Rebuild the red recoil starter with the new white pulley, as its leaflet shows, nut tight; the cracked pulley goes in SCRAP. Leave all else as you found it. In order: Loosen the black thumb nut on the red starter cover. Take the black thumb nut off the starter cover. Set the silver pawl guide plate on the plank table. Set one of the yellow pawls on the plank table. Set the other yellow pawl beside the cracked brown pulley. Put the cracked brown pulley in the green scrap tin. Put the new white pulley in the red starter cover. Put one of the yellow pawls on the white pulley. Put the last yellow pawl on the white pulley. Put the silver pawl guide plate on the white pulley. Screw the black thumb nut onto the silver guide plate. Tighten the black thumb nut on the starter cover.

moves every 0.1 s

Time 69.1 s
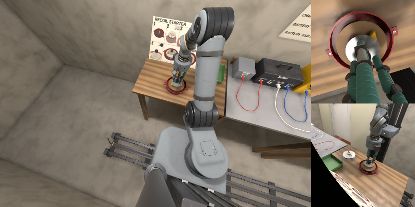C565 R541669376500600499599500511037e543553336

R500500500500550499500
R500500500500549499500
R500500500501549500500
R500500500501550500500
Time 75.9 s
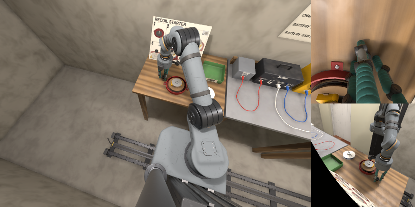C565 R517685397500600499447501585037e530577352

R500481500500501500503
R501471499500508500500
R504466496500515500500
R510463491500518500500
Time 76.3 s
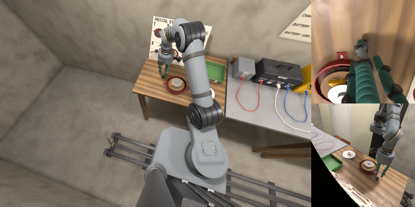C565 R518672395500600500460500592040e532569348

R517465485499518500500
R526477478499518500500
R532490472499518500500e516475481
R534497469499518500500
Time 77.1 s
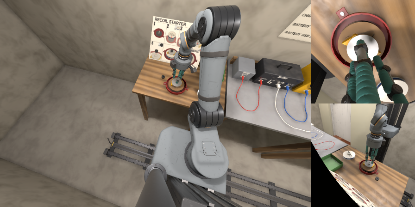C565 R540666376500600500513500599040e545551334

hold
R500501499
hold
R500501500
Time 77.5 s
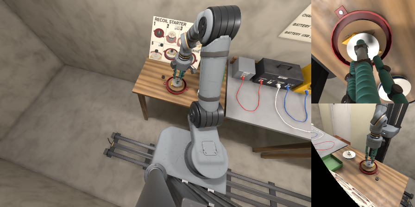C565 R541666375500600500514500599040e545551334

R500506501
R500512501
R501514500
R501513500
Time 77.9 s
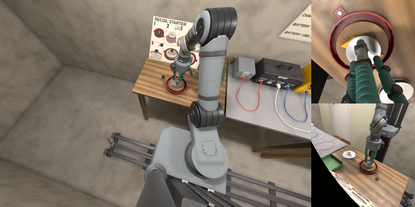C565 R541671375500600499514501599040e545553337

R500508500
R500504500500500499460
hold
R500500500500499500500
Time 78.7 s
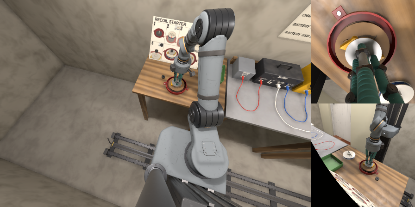C565 R541673376500600499513501599025e544555338

hold
R500488500
R497476499500502500500
R483477495500508500500
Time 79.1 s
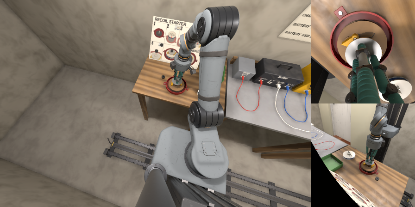C565 R540668375500600499514501599024e545552335

R466486491500515500500
R454495488500518500500
R450501486500518500500
R454513487500518500500
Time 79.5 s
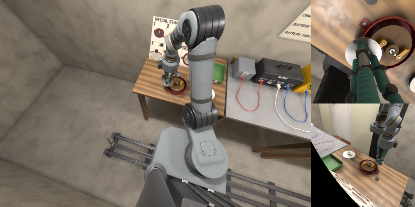C565 R520665370501600500541500591024e533550330

R461527489500518500500
R475538493500518501500
R488542496500517501500
R497532499500511501500
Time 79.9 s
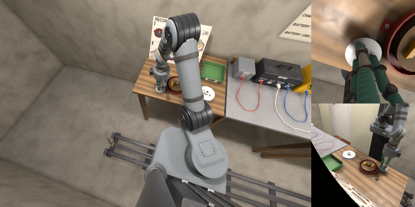C565 R510681367501600499563501578024e521558336

R500519500
R501509500
R501504500501500500511
hold
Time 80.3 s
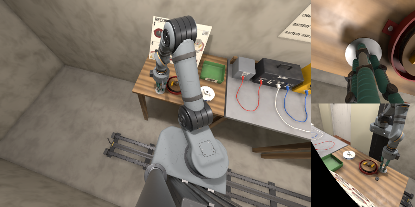C565 R510685367500600500564500577026e520561340

hold
R500501500
hold
hold
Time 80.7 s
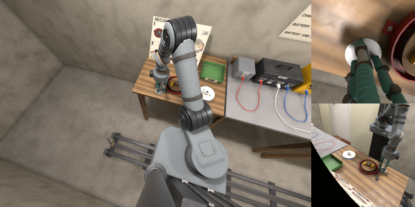C565 R510685367500600500564500577035e520561340

R500492500
R500482500500501500490
R502473500500506500485
R505468501500512500500
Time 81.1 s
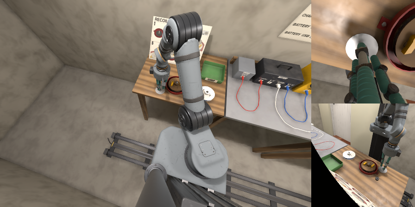C565 R511676367500600500569500572024e522556336

R513466505499516500500
R522468508499516500500
R532479511500516500500
R539491513500516500500
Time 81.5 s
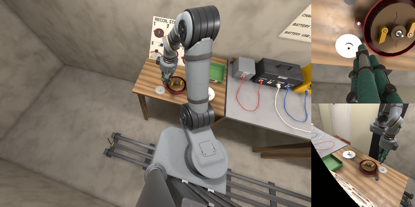C565 R522665371500600500584500554020e530550330

R542498513499516499500
R543500513499516499500
R543500514500516500500
R542502513501516500500
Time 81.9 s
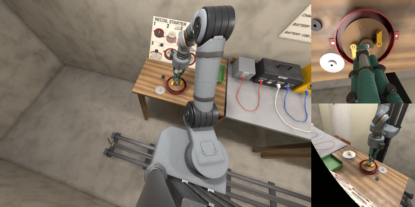C565 R541665377500600499595500531020e541551334

R537509511501516499500
R529515509500514499500
R516516505500509500500
R505513502
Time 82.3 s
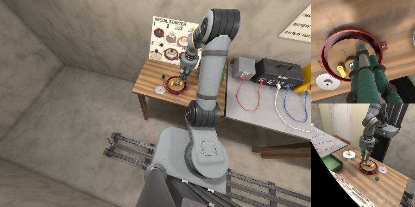C565 R551670379500600499599500515020e549555339

R500507500
hold
hold
hold
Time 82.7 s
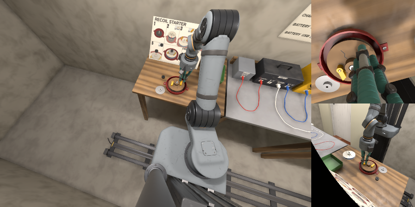C565 R551672380500600500599500515020e549556340

R499501502500496500500
R498502503500493499500
R499502503500495499500
R499500501
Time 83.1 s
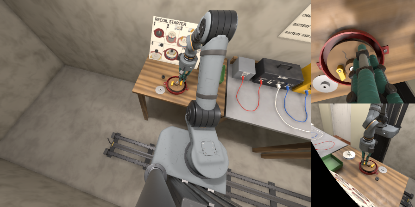C565 R550672381501600499598499521020e548557340

hold
hold
R500504500
R500509500
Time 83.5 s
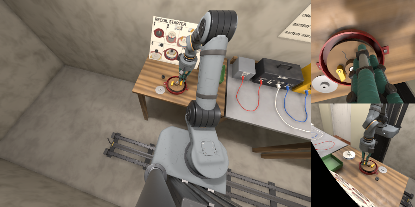C565 R550673381501600500598499521020e548557341

R500510500
R500509500
R500506500
R500504500500500501492
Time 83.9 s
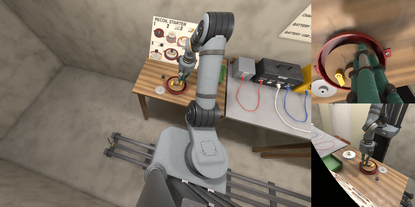C565 R550677381501600499598499521020e548559343

hold
hold
hold
hold
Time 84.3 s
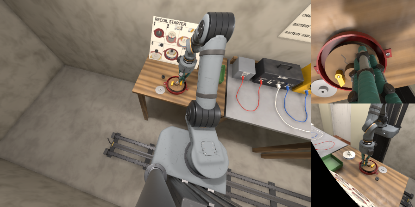C565 R550677381500600499598500521015e549559343

R500488500
R502477500500501500500
R509472501501508500500
R518474503500515500500
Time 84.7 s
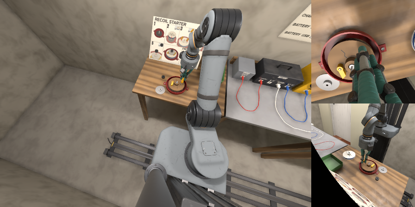C565 R552669381500600500599500516015e550555339

R531484505499518500500
R540498506499518500500
R537516505500518500500
R529530504500519500500
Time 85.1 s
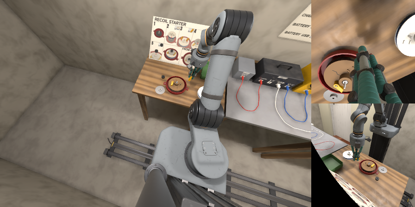C565 R566667383500600500599500489015e558556339

R516537503500519499500
R508538501501517499500
R502529500501510499500
R500517500
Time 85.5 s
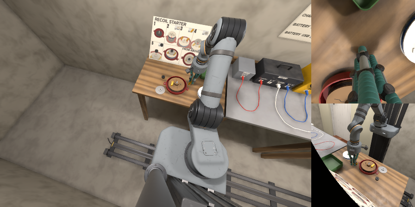C565 R571682383500600499594499466015e562565346

R499509500501500500500
R499505500501500500505
hold
hold
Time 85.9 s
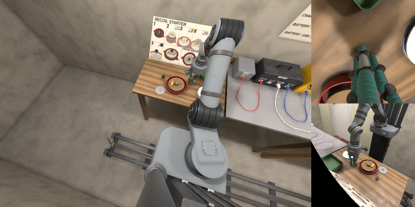C565 R571685384501600500594500466020e562566347

hold
hold
hold
R500491500
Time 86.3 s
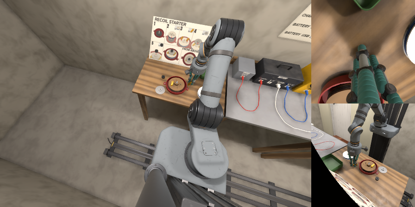C565 R571685384501600500594499466020e562566347

R500482500500502500500
R499477500500510500500
R498476499499521500500
R494473499500534500500
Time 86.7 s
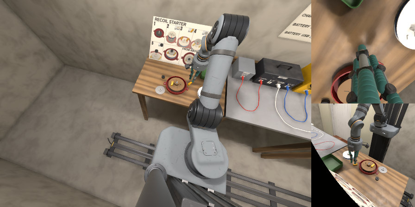C565 R571674383501600500584499445020e561561343

R490472497500543500500
R482476494500547500500
R476482493500548500500
R471490491500549500500
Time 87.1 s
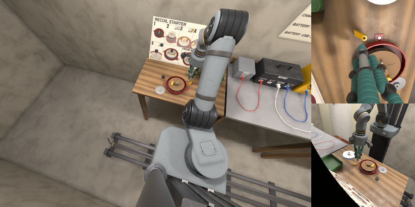C565 R563665381500600500536500407020e554555337

R469496490499549500500
R469500489499548500500
R469500490500548500500
R468500490500549500500
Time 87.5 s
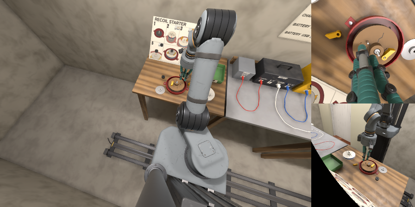C565 R548664376500600500456500410020e543553333

R468500490500549500500
R468502489500548500500
R470504490500547500500
R474508492500538500500
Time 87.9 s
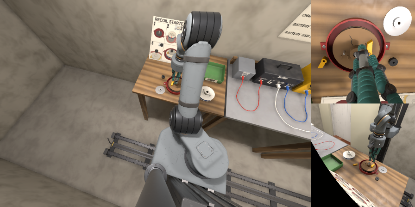C565 R535666372500600500408500461020e533552329

R481513494500527500500
R490516496500515500500
R497514499
R500508500
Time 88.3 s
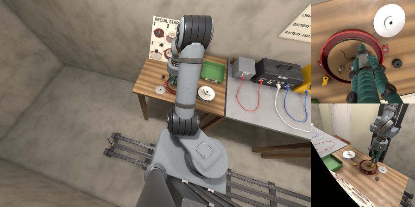C565 R531671370500600500402500479020e529555331

R500502500
hold
hold
R500504500
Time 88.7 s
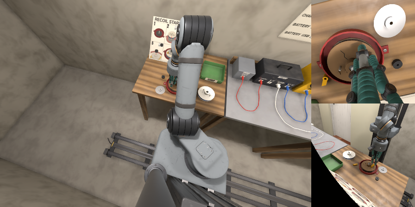C565 R531672371500600500402500479020e529555331

R501509500500499500500
R501511500
R500510500
R500507500
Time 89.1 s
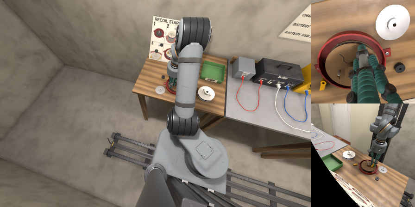C565 R531676370500600500402500478020e529557333

R500504500500500500492
hold
hold
hold
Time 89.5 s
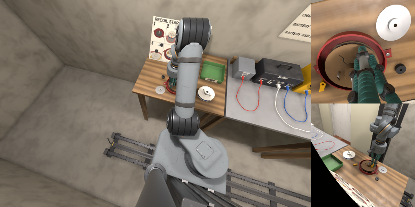C565 R531677371500600500402500478015e529558334

hold
hold
hold
R500489500
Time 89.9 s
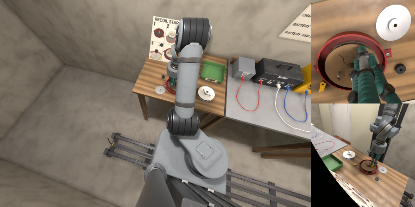C565 R531677370500600500402500478015e529558334

R502477499500498500500
R509471494500492500500
R518472488499485500500
R530482483499482500500e515486482
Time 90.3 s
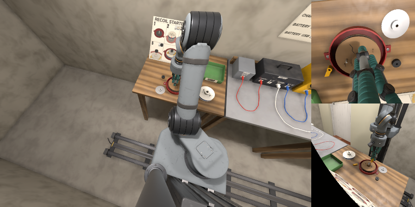C565 R537665367500600500407500463015e531551327

R539493477499482500500
R542499474499482500500
R543503475500482500500
R538515478500482499500
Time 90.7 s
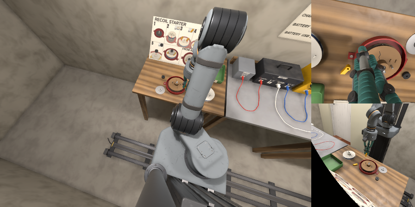C565 R553664357500600500419500442015e541547321

R529528482499482499500
R518537488499481499500
R509540494500483500500
R503530498500490500500
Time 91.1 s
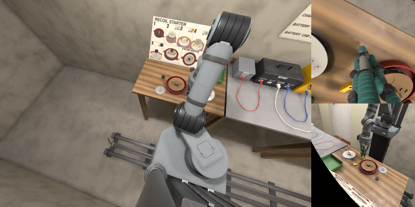C565 R561681351500600499439499421015e551553329

R500518500
R499508500
R500504500501500499505
hold
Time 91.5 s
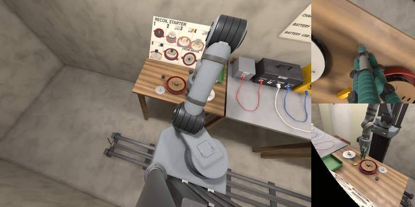C565 R562685352501600500440500420017e552557332

R500500500500500500500
hold
R500500500
hold
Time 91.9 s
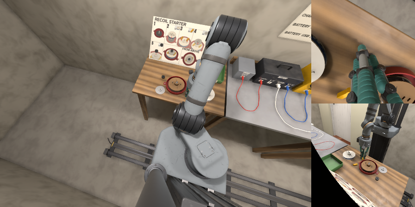C565 R562685352500600500440500420020e552557332

hold
R500491500
R500481501500499500526
R498469502500495500500
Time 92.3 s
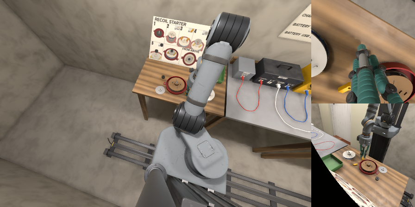C565 R561679352500600500441500419024e551554329

R494461506500491500500
R485463516499489500500
R476470527499489500500
R469484535499489501500
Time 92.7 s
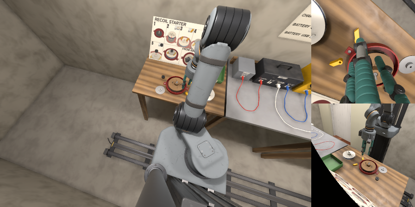C565 R554664361501600500455500411046e544547323

R465496539500488501500
R466507537500488500500
R471512532500489500500
R483512519
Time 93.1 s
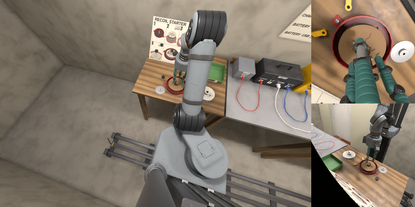C565 R541667375501600499470499405046e537553332

R495510507501498501500
R500506500
R500502499
hold
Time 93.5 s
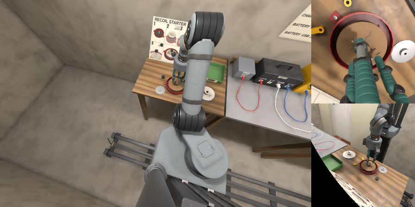C565 R541669375500600499470499405046e537555334

hold
R500507501
R500514501
R500517500
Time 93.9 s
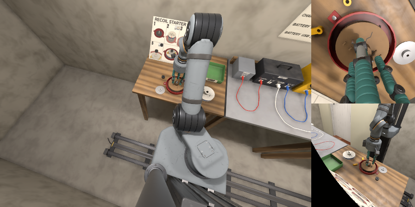C565 R541672376500600499470500405046e537556336

R500516500
R500510500
R500504500501500500460
R500502500500500500460
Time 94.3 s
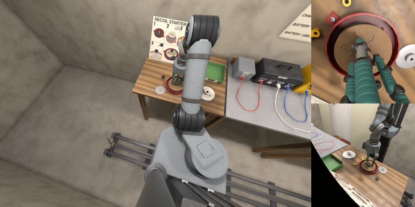C565 R541677376500600500470500405046e537559338

R500501500500499500460
R500500500500499500460
R500499499500500500464
hold
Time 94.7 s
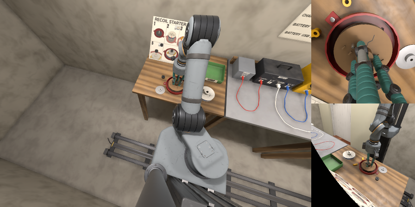C565 R541677376500600500471500404034e537559338

R500500500
hold
hold
hold
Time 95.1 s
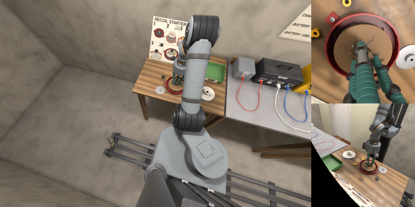C565 R541677376500600500471500404033e537559338

R500488500
R500476500
R500466500
R502462501500501500500
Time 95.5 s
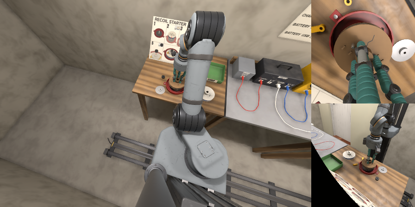C565 R541666376500600500470500404033e537554333

R514466505500505500500
R528476510499508500500
R541487515499510501500
R548496518500511501500
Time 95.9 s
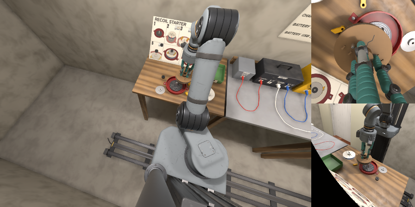C565 R551657379500600499461499408033e543551332

R551500518501511500500
R551500517501510499500
R551500518501510499500
R551500518500510499500
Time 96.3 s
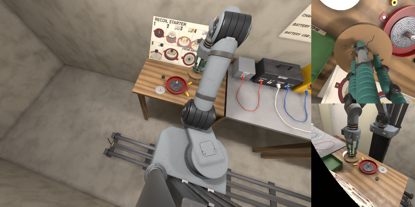C565 R577657388500600499445499417033e558557338

R551500518500510500500
R551500518501510500500
R550500518502510500500
R550501518501511499500
